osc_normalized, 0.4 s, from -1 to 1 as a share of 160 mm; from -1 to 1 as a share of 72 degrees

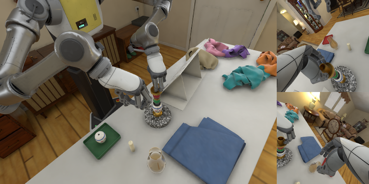R 643 -336 1144, 0 0 -100, 96 30 0, 39, tips 14 23 134, 25 78 136, 7 78 136, -11 44 71. L 613 -126 1032, 0 2 -100, -74 67 2, 32, tips 14 -26 134, 26 -74 135, 7 -75 135, -11 -46 61. Camera 848 -564 1492, -44 56 -70, 85 51 -12

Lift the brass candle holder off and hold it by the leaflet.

[0.001, -0.001, -0.001, 0.000, 0.000, 0.000, 0.26, 0.000, 0.000, 0.000, 0.000, 0.000, 0.000, 0.000, 0.000, 0.000, 0.000, 0.000, 0.000, 0.006, 0.001, -0.001, -0.002, -0.001, -0.502, 0.35, 0.000, 0.000, 0.000, 0.000, -0.015, 0.001, 0.000, 0.000, 0.000, 0.000, 0.002, 0.042]
